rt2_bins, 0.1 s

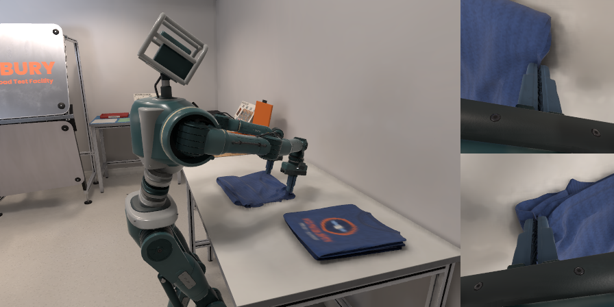R 562 -25 43, -18 -1 -98, -98 9 18, 4. L 591 211 45, -17 8 -98, 98 -8 -18, 2. Base. Camera -201 -1052 581, 39 87 -28, 91 -41 -1

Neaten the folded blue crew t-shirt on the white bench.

0 128 129 127 128 128 128 241 128 128 127 128 128 128 247 128 128 128
